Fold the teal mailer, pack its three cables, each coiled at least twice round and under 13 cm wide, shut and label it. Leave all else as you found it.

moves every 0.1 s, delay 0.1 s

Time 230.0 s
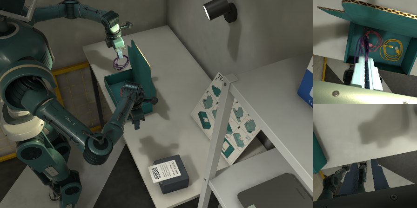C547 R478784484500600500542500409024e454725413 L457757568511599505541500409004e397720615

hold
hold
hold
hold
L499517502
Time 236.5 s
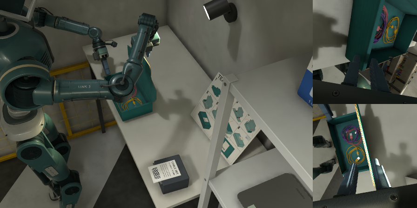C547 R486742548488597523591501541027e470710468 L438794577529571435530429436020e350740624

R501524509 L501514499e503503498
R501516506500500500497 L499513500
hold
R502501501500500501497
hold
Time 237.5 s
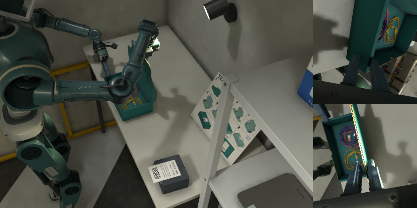C547 R486749551488597523591501542013e469713469 L438795577530568434528427438022e350740624

hold
R502501500500500500497
hold
R501501501500500501497
R500501501500500499500e501497497
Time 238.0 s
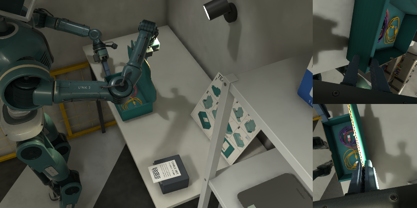C547 R486749551488597523591501542002e469713469 L438795577530568434528427438022e350740624

R498501500504500489500
R495502498509500479506
R493503497511501474500
R494504498512501473500
R495505498512500473500
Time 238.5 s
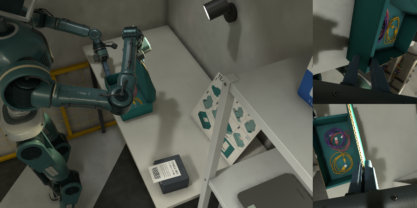C547 R483749549522590538585463539002e470717455 L438795577530568434528427438022e350740624

R496506498512500473506
R497506499512501473500
R498507499512501473500
R499508499512501473500
R499508500512501473500
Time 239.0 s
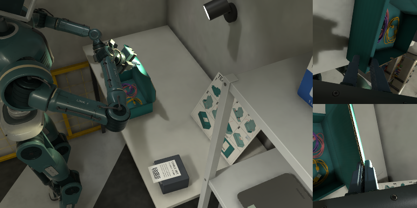C547 R479752548560558555555420526003e466726445 L438795577530568434528427438022e350740624

R500508500512501473500
R501508500512501473500
R502509500513501473500e485525495
R502509500513500473500
R503508500512500473500
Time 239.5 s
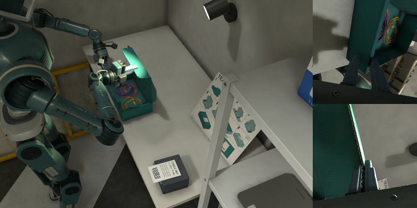C547 R478757547577510563509401505003e458740442 L438795577530568434528427438022e350740624

R503508501512501473500
R504508501513501473500e490517514
R504507501512500474500e493512518
R503503501508500484500
R502500500503500494500
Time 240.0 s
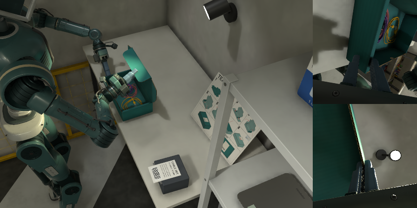C547 R478761547571466561468407485002e453748447 L438795577530568434528427438022e350740624

hold
R503498500501501499510
R502497500499501504500
R501497500496500509520
R499499499495500512500
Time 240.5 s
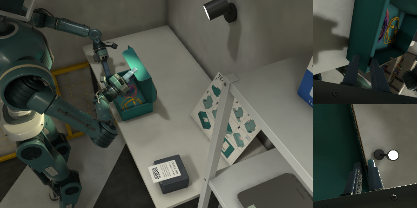C547 R478759547574471561473404488022e454747445 L438795577530568434528427438022e350740624

R499499498494500512510
R496498496494500513500
R493496494494500514504
R490495492494500514500e505491490
R489493490494500514504
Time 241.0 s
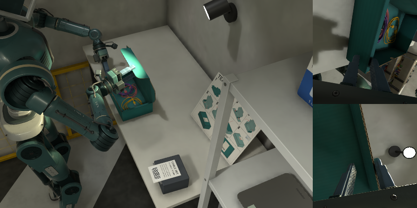C547 R475757544578497563498400499036e455744440 L438795577530568434528427438022e350740624

R488493490494500515500
R489492488493501515497 L499509500503500502500
R497492479490504518500 L500491502505502501500
R505491468487508521497 L500469504509507500500
R507490463485510521500e512474489 L503453508515516497503
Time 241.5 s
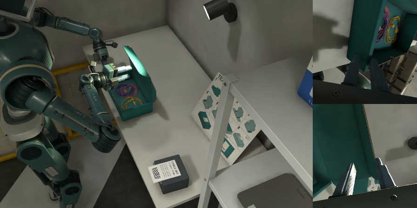C547 R472752533577533555530406515034e458737434 L438789578527572436525431432020e351737626

R507491462484510522497 L504452514522523496505
R510493466484510522500 L506454517524527496500
R512496471485509523497 L506454518525528496500
R517501480490505525500 L506455518525528495500
R520505490495499527500 L508458518523528495503
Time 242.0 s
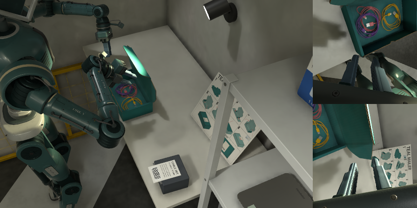C547 R478749517560574530568433530028e463724429 L441764587510593465480468407025e366725630

R525510498498496528500 L515467517518529493500
R528511504500495528500 L521478516512531491500
R528512506500495529500 L528491515505533490500
R528512507500496529500 L534501513499534489500
R529511507500496528500 L536506512496535488500
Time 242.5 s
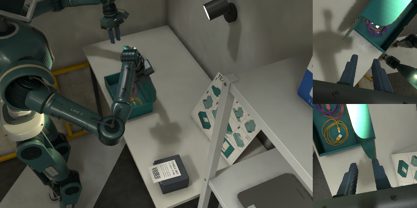C547 R492754518511594531590477538028e465721432 L453754595511597477427492432028e378719627

R527509505500496526500 L534507512496533488500
R517506503500497516500 L522505507497521492500
L507502502499508497500
L500500500
hold
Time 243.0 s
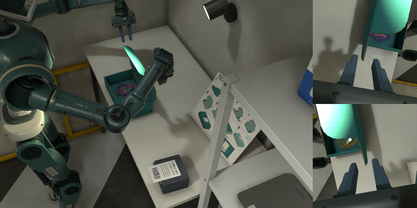C547 R500756520486594531591500542028e468721441 L463755598513594469409499459028e383720624

R500502500500500500497 L500502500500499500497
R499510502 L501510497500499499500
R498519505500500499497 L502519494
R497524507500500498497 L503524493501500499497
R497524508 L504524493501500498500e499507498
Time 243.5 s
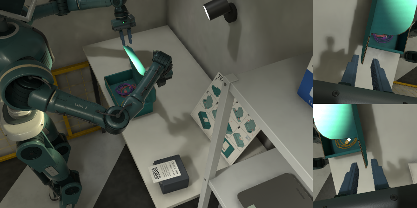C547 R499763522487594531591499542022e467724442 L464762597515594469409501458022e383723624

R498515505501499499497 L502515495501500499497
L500505499
R500500500500500500497 L500500500500499500497
hold
R500500500500500500497 L500500500500500500497
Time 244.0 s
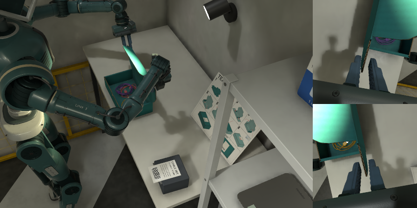C547 R498767523487594532591498542016e466726443 L464766595516594470409502458016e383724623

hold
R500500500500500500497 L500500500500500500497
R500500500
R500500500500500500497 L500500500500500500497
hold
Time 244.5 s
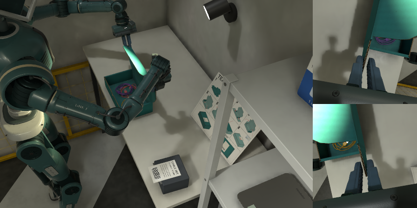C547 R498767523487594532590498543004e466726442 L464766595516594470409502458004e383724623

R500500500500500500497 L500500500500500500497
hold
hold
R500500500500502500500 L500500500500499500500
R496500499501511499500 L496501498500490499500
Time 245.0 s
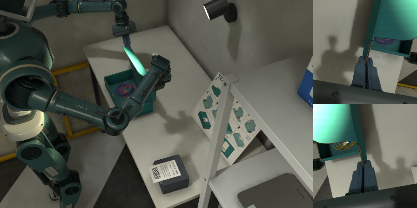C547 R498767523487594532591498542002e466726442 L464766595516594470410502457002e383724623

R491501497502522498506 L492501495500478497506
R488501497502527498500 L490501493500473497500
R488501498502528499500 L491501493499472497500
R489501499502528500500 L492501492499472497500
R489502500503528500500 L493501491498471497500
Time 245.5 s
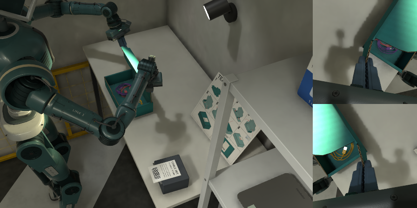C547 R493767522507593536600494496002e462729433 L460766592532593482439506421002e372727627

R488502501503529499500 L493502490498471497506
R488502502503529499500 L494502489498472497500
R488502503504528499500 L495502488498472496500
R488503504505527498500 L495502488498473495500
R488503505506527498500e496511507 L495503488498473494500
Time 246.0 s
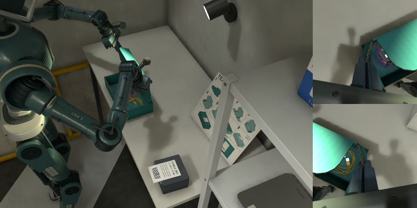C547 R487768522529590533583493445002e459735432 L456767587544590501488506401002e370731625

R487504505506527498500 L496504487498473493500
R488504506507527498500 L497504487498473493500
R489504506507526498500 L498504486497474493500e511516486
R490505506508523497500 L498504487497477492500e509515487
R490506505509520495500 L497506488499481490500
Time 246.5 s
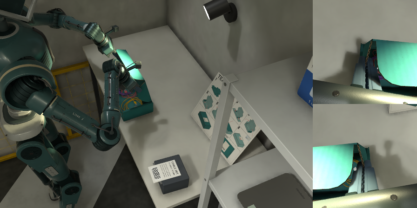C547 R481770525549584524546499411002e456743439 L454769581550584522538501408002e374740619

R488509501508511491500 L493509490502489487500
R487512498507502486500 L489511492506498485500
R487514496507499484500 L487513493508502484500
R487515496507499484500 L488515493508502484500
R488516496507499484500e484510484 L490516493508501484500
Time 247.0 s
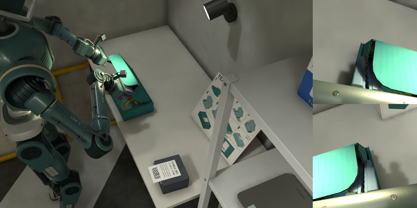C547 R475776523571564530537503407002e448751433 L449775577569564534547497412002e365747616

R489517497507499484500e484509486 L490517493508501484500
R491518497507499483500e483510489 L491517494508501484500
R491518498507499483500 L492518494508501483500
R492519498506499483500 L493519495508501484500
R493519499506499484500 L494518495508502485500
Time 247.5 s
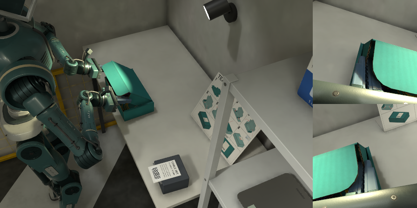C547 R470784521586534538538505408002e439756427 L445783575584534542546495411002e355754612

R495513500504499489500 L496513495506502490500
hold
hold
hold
R499501502499499500510 L501501498501501501490
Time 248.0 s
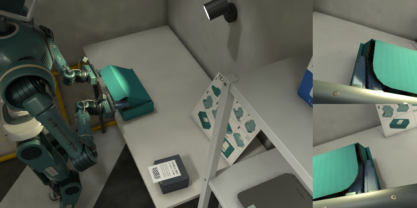C547 R469787520589524539539506408002e436758427 L443786575587524543545495411002e353756610

R497501501499499500512 Le504499502
R493500498
R490498493498500500500
R494495481495498503500e503488482 L500501500500500500500
R503492471492497506503e510475470
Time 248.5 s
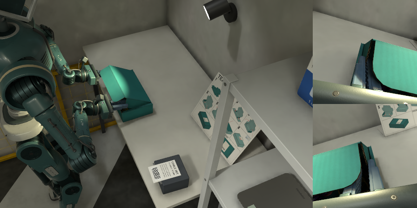C547 R465786517588527540540503409014e436757423 L444786574588525541544495410002e354756611

R509483474485494508500
R509474483478491509504
R506468494475489509500
R503467500473488509507
R498473508474486509500
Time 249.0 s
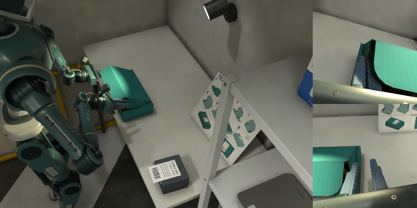C547 R469772509575555537556477421028e447741416 L444786574587524542544496410002e354756611

R494482516477484510509e529482526
R491493525480481512500
R487502533483478514510
R485507537484477515500
R484508538484477515510
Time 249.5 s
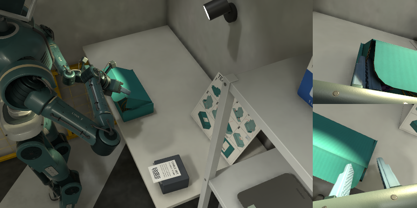C547 R464768523546582534586470458047e460734433 L444786574587524542544496410002e354756611

R484508538484477514500
R483508538484477514510
R483508537485477515500
R484507536485477515510
R484507536485477514500
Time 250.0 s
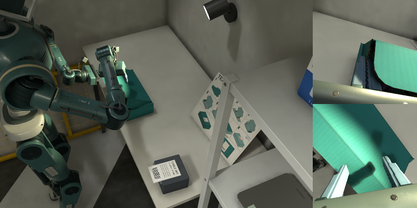C547 R455773543509598519599490506074e465730460 L444786574587524542544496410002e354756611

R484507536484477514510
R486506535484477514500
R487505532486479513500 L500501501500500500510
R492503519492487508500 L500501500500500500507
R498501506 L499500499500500500509
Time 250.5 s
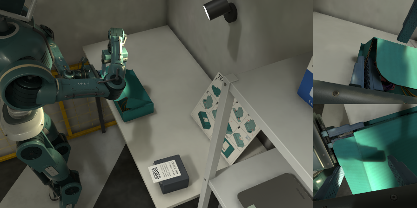C547 R447775560483598492589519541084e458725490 L443787574587524542544496410007e354756611

hold
L497499498
L489497495
L482495493498500502500
L484497502493504511500
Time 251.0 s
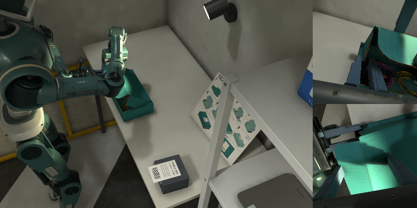C547 R448775560483598492589519542084e458725489 L439785572587526542544495410014e352756611

L490500513488509520500e489468532
L493500518485511524503e491456538
L493501516484511525500
L496503512481512521500
L499506508477512516500
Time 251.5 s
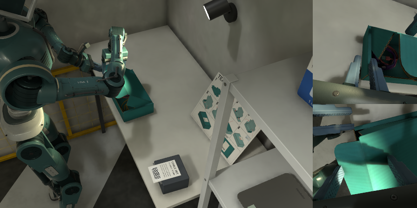C547 R448775560483598492589518541084e458725489 L435785579574566512529484406017e346735627

L502509505473511512500
L504509502472510509500
L505507501478507506500e502478508
L504504500484505504500
L502504499487505503500
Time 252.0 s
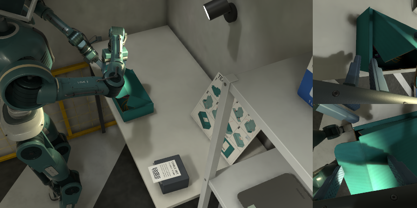C547 R448775560483598492589518541084e458725489 L437789580563572471519449416017e344721633

L501504500487505504500
L502504501488504504500
L503503501489503503500
L502503501490503503500
L502503500490504503500
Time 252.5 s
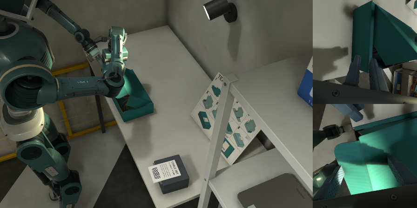C547 R448775560483598492589518541084e458725489 L438791581556567452517433428017e348716634

L501503499490504503500e497516496
L501502499490504502500
L502503500486505504500e499522493
L504505501479507506500
L505505500476508506500
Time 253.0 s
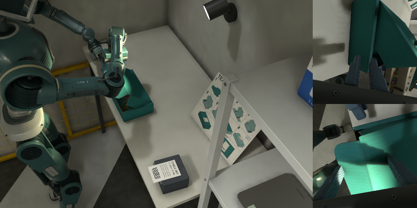C547 R448775560483598492589518541084e458725489 L439793581546555431517418446017e349727631

L507502496479507504500
L507502491486505503500
L507502487
L505505487
L503512493
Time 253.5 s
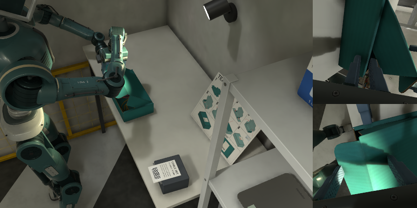C547 R448775560483598492589518541084e458725489 L443794577538540417517408463017e356736626

L501515498
hold
hold
R500509498502499496496
R500516495504499491489
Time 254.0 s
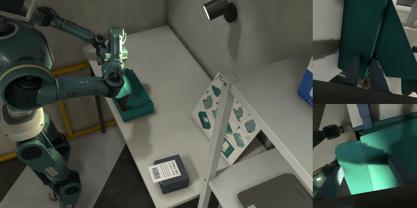C547 R447776560486599494589515542084e458726488 L443795576539538416515407466019e357738625

R502517496506500486500
R503513498507500484489
R504510500508500482500
R504509501508500482489
R504508502508500482500e502500495
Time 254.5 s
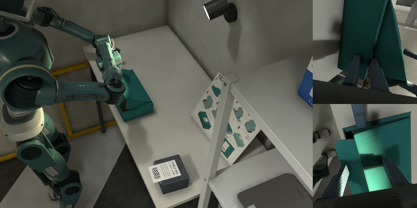C547 R448782559517598508589481542057e460729483 L443795576539538416515407466019e357738625

R503507501508500482490e501500497
R504507502509500482491e500502498
R503510501508500483494
R501513500507501485500
R498515499505501488500
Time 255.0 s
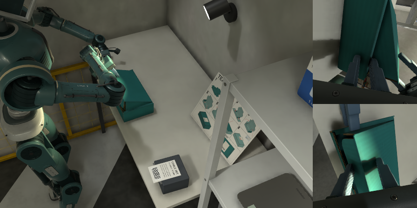C547 R448787559546586522578449537042e459731482 L443795576539538416515407466019e357738625

R499510500503500493500
R501505500
R502502501
hold
R502502501499500501514
R498504499497500505500
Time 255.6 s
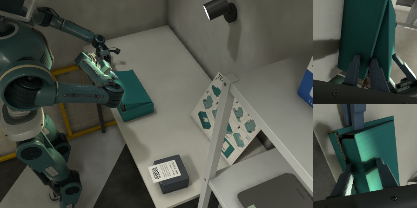C547 R447789558552582524574443535043e458732482 L443795576539538416515407466019e357738625

R494506497495500510523
R491506496494500514500
R491506496493500515510
R491506496492500517500
R492505496491500518503
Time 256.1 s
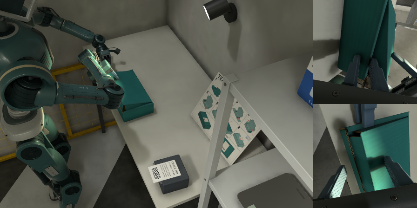C547 R443791557534593516584463540073e458733481 L443795576539538416515407466019e357738625

R492505496491500519500
R492506497491500520500
R493508497491500520500
R495509498492500518500
R497507499495500512500
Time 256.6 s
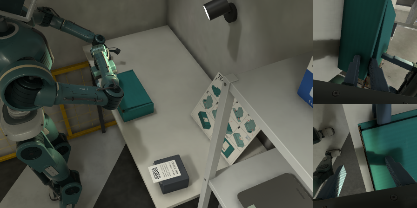C547 R439793555501600500590500543076e457735482 L443795576539538416515407466019e357738625

R499502500 L499509501
R499491500 L498500503
R500480499500500499496 L498490506
R506477493502500494500e511486492 L499482508507501501500
R512480485505500487491 L501479509512502501500
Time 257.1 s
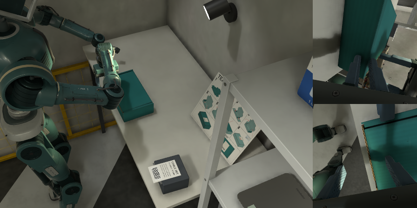C547 R439789554495600498590505543072e459732481 L443792578538541417517409463017e355734627

R519486475509500480500 L502483508516504501500
R523489469512500475492 L503485508518505501500
R524489466513500472500 L504486509519505502500
R524488466513500472493 L504486510519505502503
R523488466513500472500 L504486510519505501500e510478505
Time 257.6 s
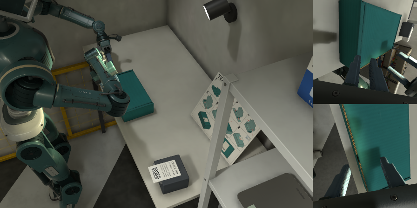C547 R451781539537591517582459539053e466727461 L444783582531566431515425435017e358722632

R523489464512500472495 L505486507518505502505e513477504
R523494460511500474500 L512489496518502505500e525483499
R522499457511500477494 L521492484519498507507
R522503454511500478500 L528494473519494509500
R521505452510500478495e487500451 L533495466519491511504
